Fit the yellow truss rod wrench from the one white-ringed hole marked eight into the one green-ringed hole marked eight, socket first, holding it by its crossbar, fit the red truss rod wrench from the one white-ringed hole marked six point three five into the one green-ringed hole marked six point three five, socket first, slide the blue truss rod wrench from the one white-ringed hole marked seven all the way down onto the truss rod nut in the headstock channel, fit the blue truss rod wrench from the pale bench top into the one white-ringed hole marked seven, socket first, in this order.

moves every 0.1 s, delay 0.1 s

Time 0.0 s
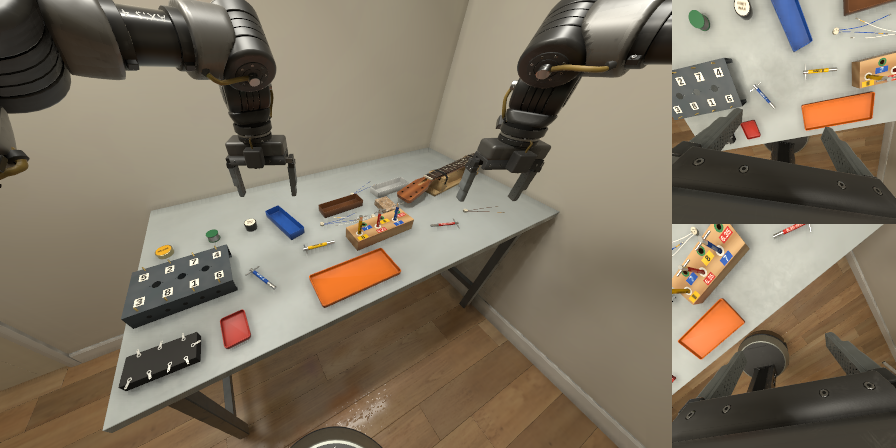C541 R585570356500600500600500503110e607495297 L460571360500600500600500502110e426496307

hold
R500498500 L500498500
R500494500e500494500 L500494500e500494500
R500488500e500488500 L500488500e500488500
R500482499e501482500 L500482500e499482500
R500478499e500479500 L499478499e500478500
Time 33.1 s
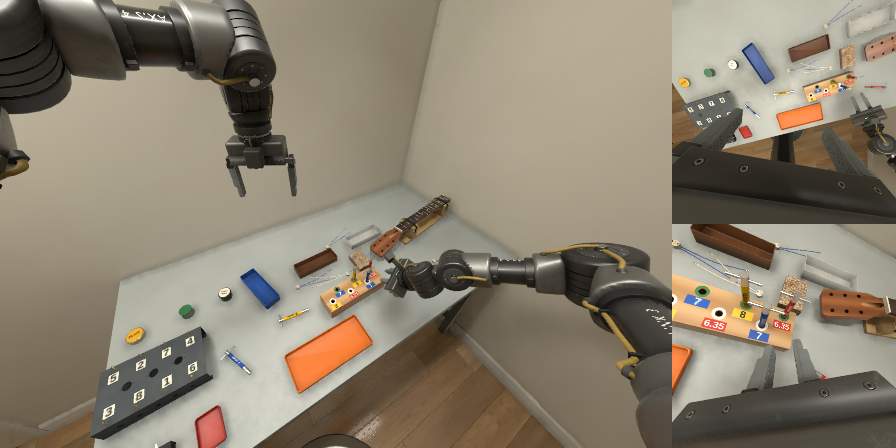C541 R542661369469572562556461573026e619582306 L460571360500600500600500502110e426496307

R491501500508505518500
R491501500508505518500
R490500500508505518500
R491501499508505518500
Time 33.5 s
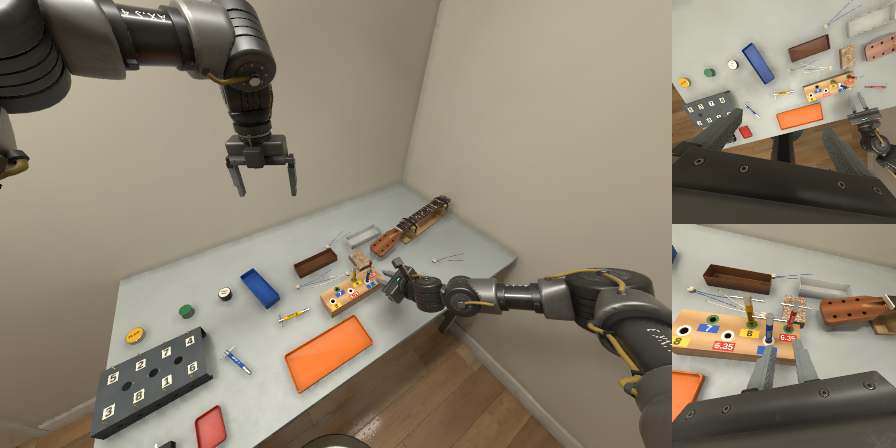C541 R538662369458556571570471565026e621592300 L460571360500600500600500502110e426496307

R491500499508506518500
R492501499508506518500
R491500499508505519500
R492500500508505518500e485528488
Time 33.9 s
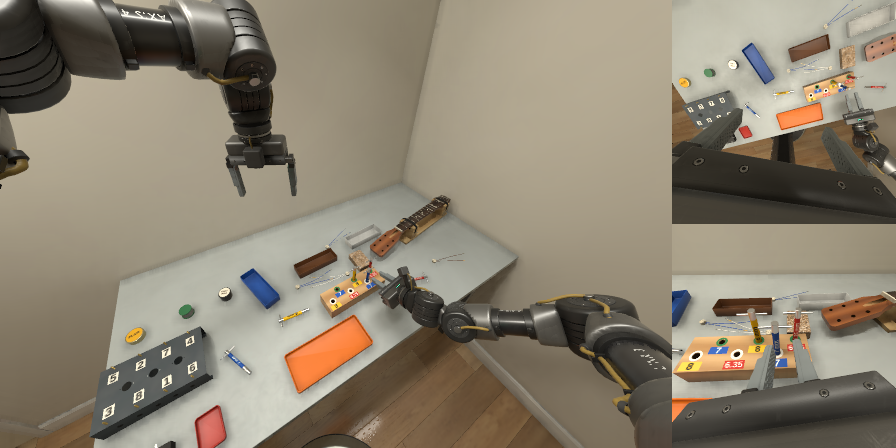C541 R535662368452537580581484556026e618604294 L460571360500600500600500502110e426496307

R493500499507505516500e484525491
R494501499506505514500
R495501499505504511500
R497500500503502507500
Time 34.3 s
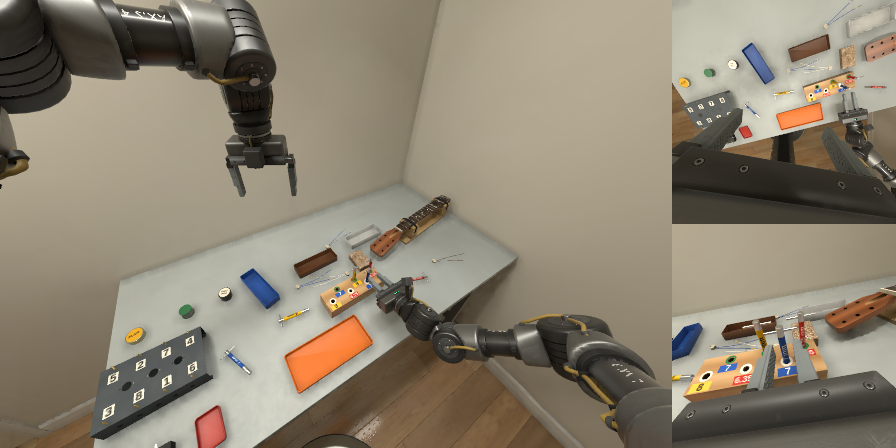C541 R532662368452520585587497550026e612613290 L460571360500600500600500502110e426496307

R499499500502501503500
hold
hold
hold
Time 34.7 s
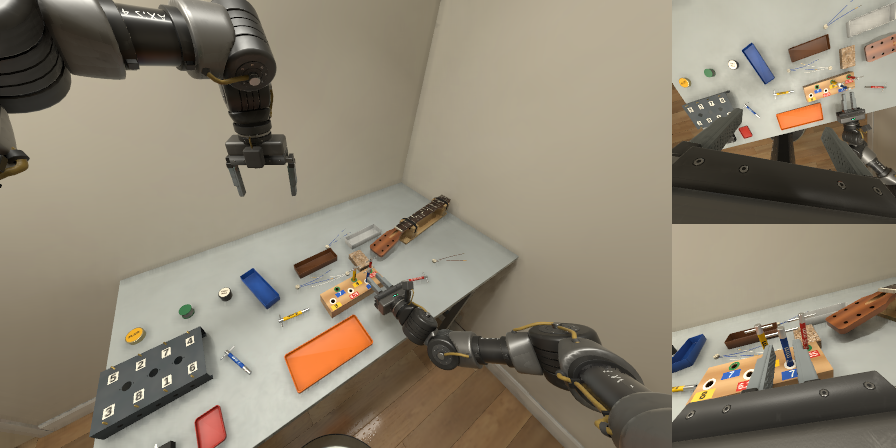C541 R531662368452515586588500548026e611614289 L460571360500600500600500502110e426496307

R498501502
R496501506
R494502511
R492502514
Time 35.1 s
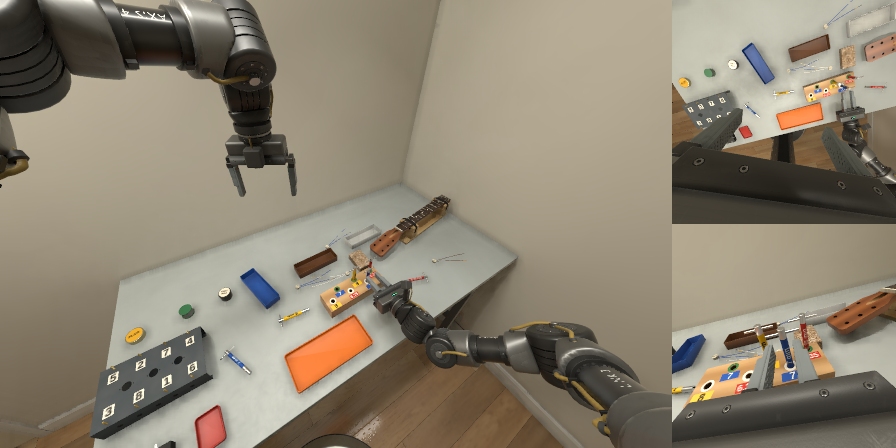C541 R530662371452515586587500549026e609615290 L460571361500600500600500502110e426496307

R493502512
R495501509
hold
hold
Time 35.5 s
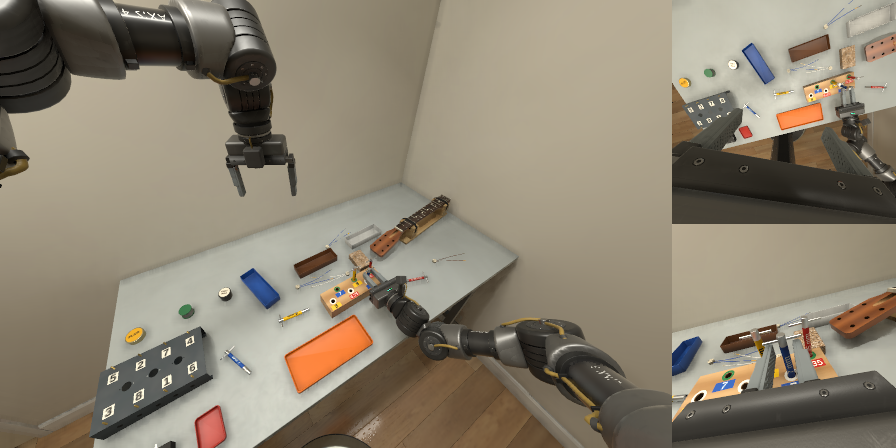C541 R528663374452515586587500548026e606615292 L460571360500600500600500502110e426496307

hold
R500500500499500500475
hold
hold
hold
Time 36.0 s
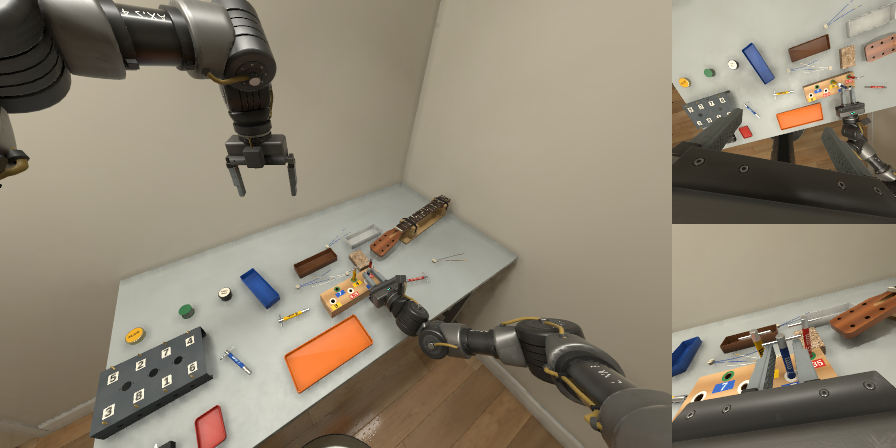C541 R528663374452516586587500548016e606615292 L460571360500600500600500502110e426496307

hold
hold
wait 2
R500495500
R500489499
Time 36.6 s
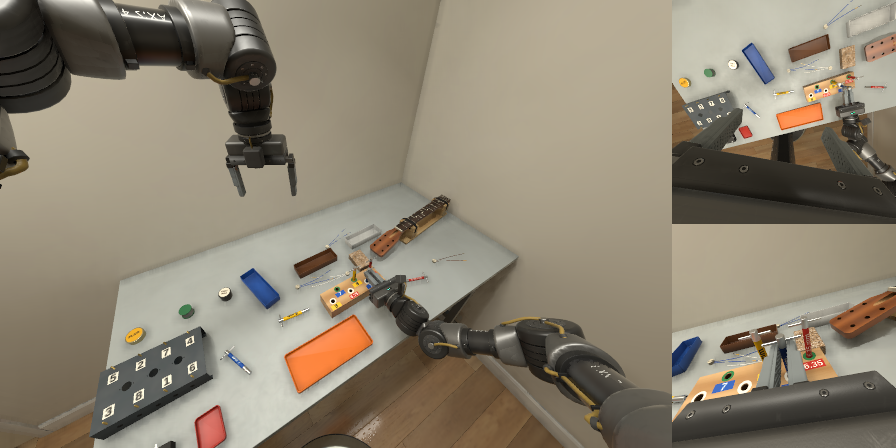C541 R528663374452516586587500548010e606615292 L460571360500600500600500502110e426496307

R500481500
R500476500e510487506
R500474500e511485507
R500475500e510486505
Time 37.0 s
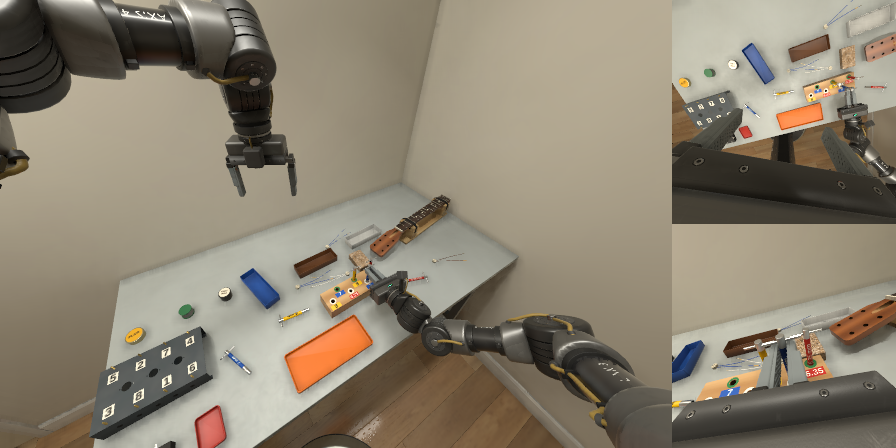C541 R528654374452516586588500548010e610610294 L460571360500600500600500502110e426496307

R499473500e510487504
R500469500e512485504
R500463499e514482505
R500459499e514480505
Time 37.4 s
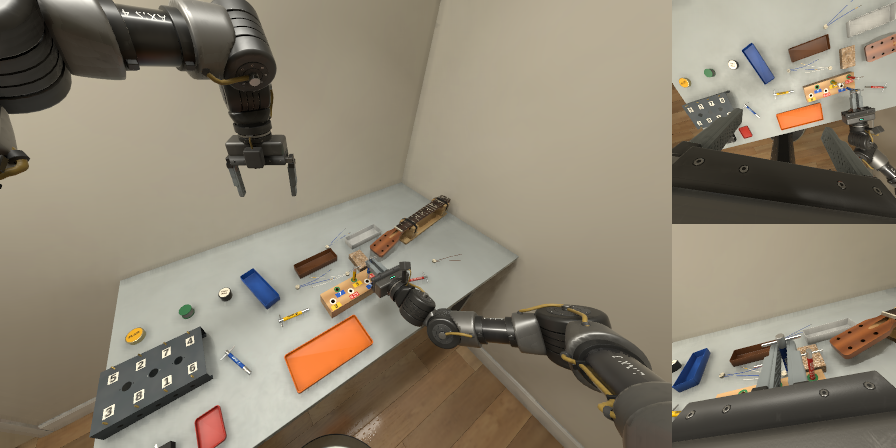C541 R528644374452516586588500548010e615604295 L460571360500600500600500502110e426496307

R500458500e513479506
R500460500e512480505
R499469500e509484504
R500479500e505489503
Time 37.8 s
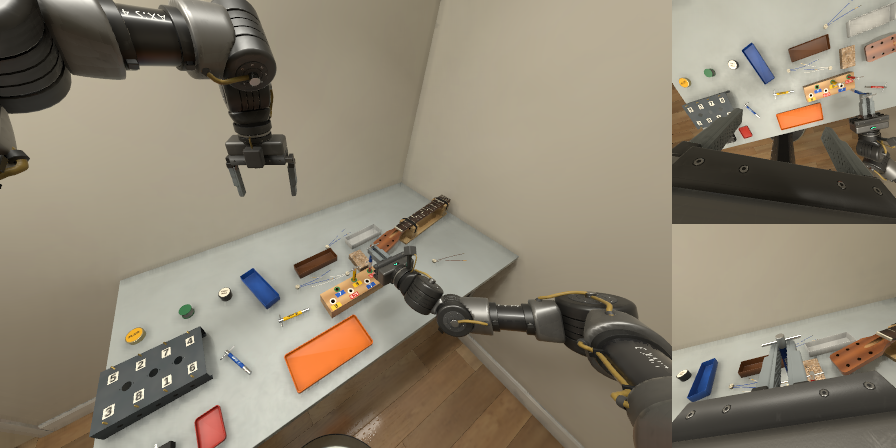C541 R528628374452516586588500548010e620596298 L460571360500600500600500502110e426496307

R500490500
R500496500
hold
hold
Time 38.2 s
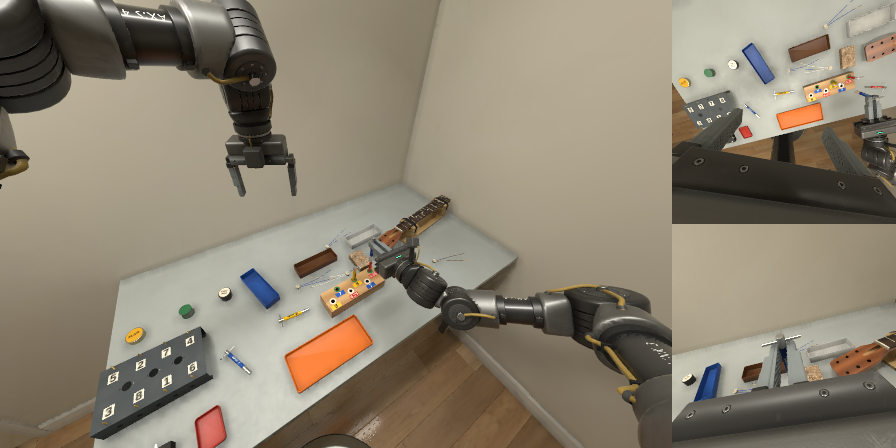C541 R528624374452516586587500548010e621595298 L460571360500600500600500502110e426496307

hold
B500500502
B502500510
B504500522
R498500501 B505500535
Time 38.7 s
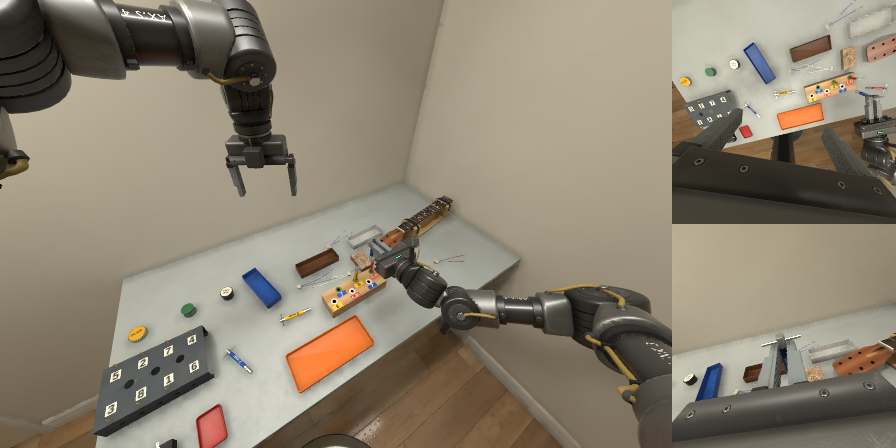C540 R528624374452516586587500549010e620595298 L460570361500600500600500502110e425496307

L496501501 B506500545
R496500500 B508500554
B510501563
B511501570
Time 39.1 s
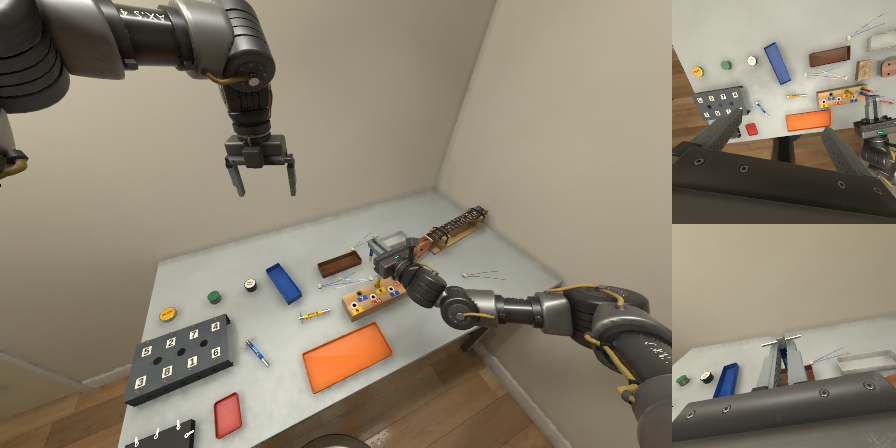C541 R528624374452516586587500548010e620595298 L459571360500600500600500502110e426496307

L499500500 B511501574
B512501577
R499499499501499500500 B513501580
B513501580
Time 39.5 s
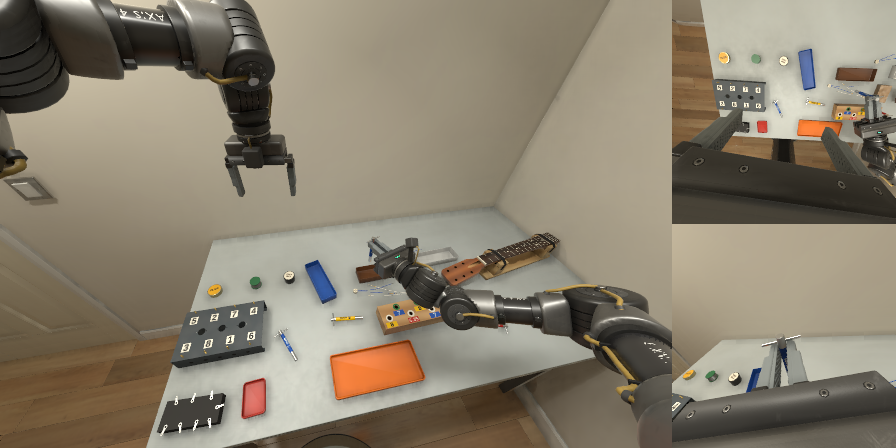C541 R527624374452516586587500549010e620595298 L459571360500600500600500502110e425496307

R499500500500500500500 B511501576
B511501573
B510501568
B509501560
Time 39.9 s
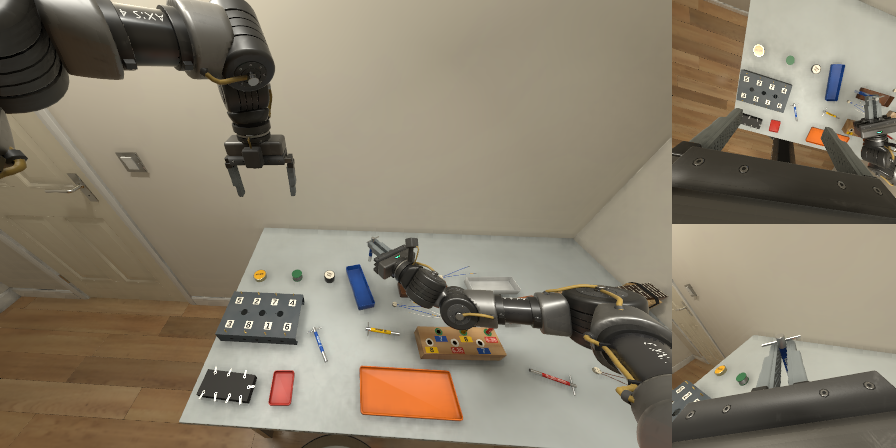C541 R527624374452516586587500549010e620595298 L459571360500600500600500502110e426496307

R501499499 B508501551
B507500544
B505500533
B503500521
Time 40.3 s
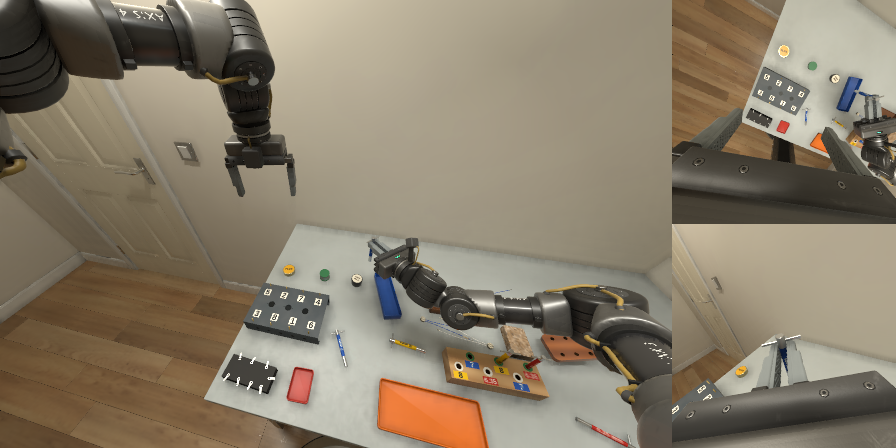C541 R528624374452516586587500549010e621595298 L459571360500600500600500502110e426496306

R502499499 L502499499
R503499499 L503499499
hold
hold
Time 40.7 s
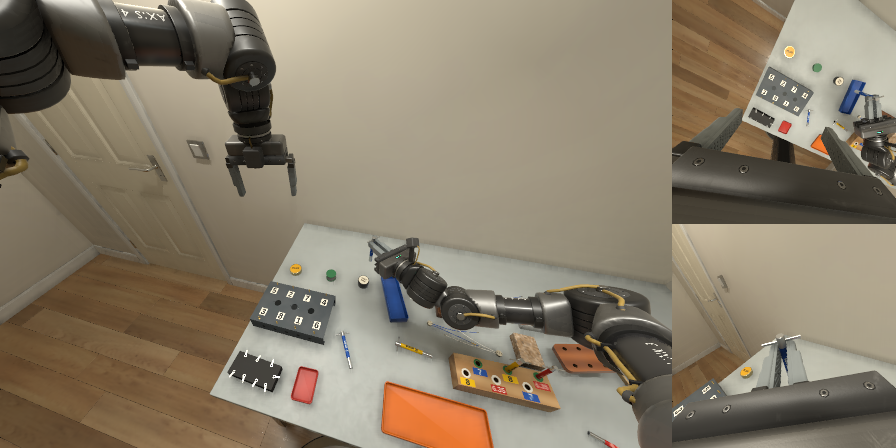C541 R528624374452516586587500549010e621595298 L460571361500600500600500502110e426496307

hold
hold
hold
hold
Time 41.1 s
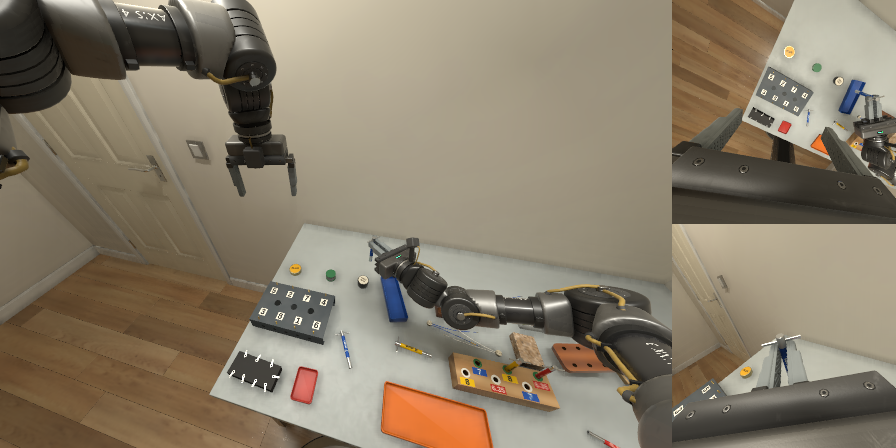C541 R528624374452516586587500549010e621595298 L460571360500600500600500502110e426496307

hold
R505501498499501500500
R511503496497501499500
R521506493495502499500
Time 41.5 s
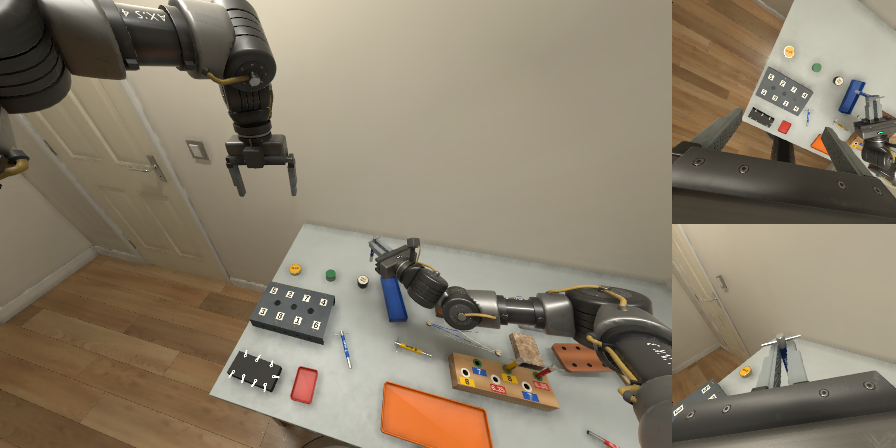C541 R530625373453518586588501548010e622594297 L460571360500600500600500502110e426496307

R530508490493503499500
R539510486490504498500
R544511484489505498500e529478481
R546512484488505498500
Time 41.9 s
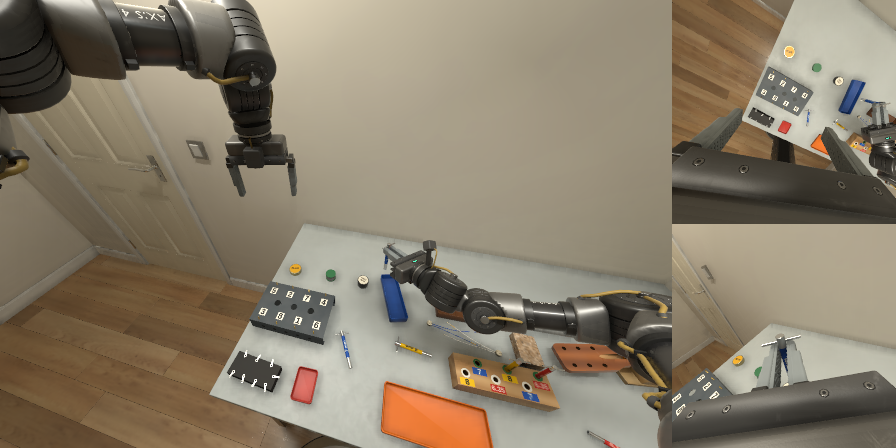C541 R544629369458529586590504543010e632588290 L460571360500600500600500502110e426496307

R545513484488505498500
R545513484488505497500
R545512484488505497500
R546512484488506498500
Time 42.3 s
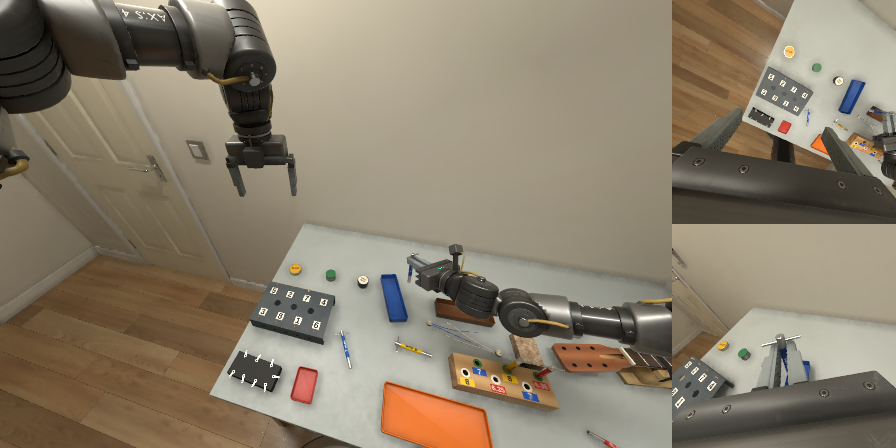C541 R563634362465544582593508536010e643579281 L460571360500600500600500502110e426496307

R546512484488506498500e520474478
R545512483488505498500
R545512483488505497500
R546513483488505497500
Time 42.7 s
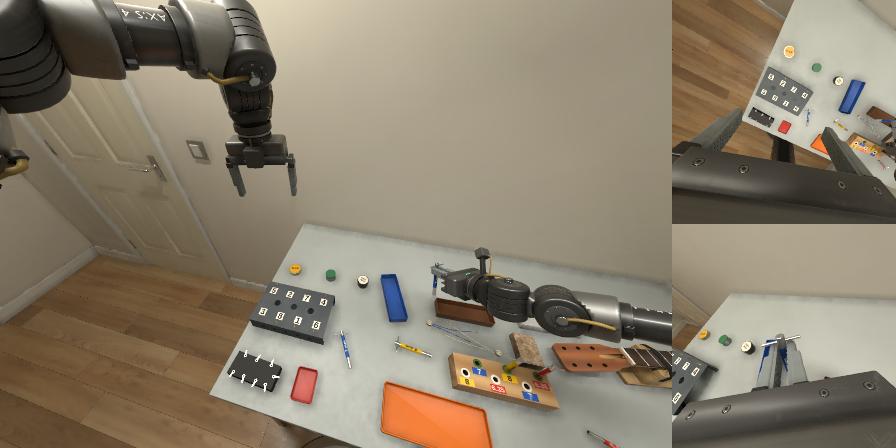C541 R581639356472558576596510527010e650570272 L460571360500600500600500502110e426496307

R546513483488505497500
R546512483488505498500
R545512482488505498500
R545511482488505498500
